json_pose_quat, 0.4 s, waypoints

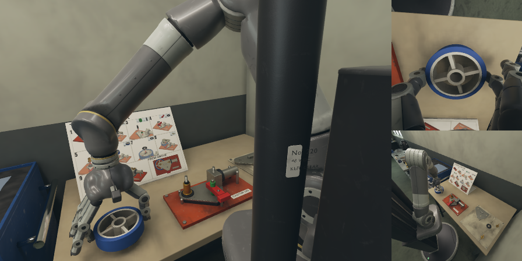R 213 447 46, -1 1 -100, -40 92 1, 117, tips 0 -73 177, 30 100 174, 0 67 179, -30 105 171. Base. Camera -244 256 435, 95 -7 -31, -9 -99 -6
{"arm": {"position": [0.213, 0.447, 0.046], "rotation": [0.002, 0.202, -0.979, -0.007], "gripper": 0.117, "thumb": [0.000, -0.073, 0.177], "index": [0.030, 0.100, 0.174], "middle": [0.000, 0.067, 0.179], "ring": [-0.030, 0.105, 0.171]}, "base": [0.000, 0.000, 0.000]}

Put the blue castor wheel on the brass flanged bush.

{"arm": {"position": [0.254, 0.389, 0.110], "rotation": [0.001, 0.278, -0.961, -0.008], "gripper": 0.102, "thumb": [0.000, -0.048, 0.178], "index": [0.030, 0.096, 0.175], "middle": [0.000, 0.027, 0.176], "ring": [-0.030, 0.102, 0.173]}}
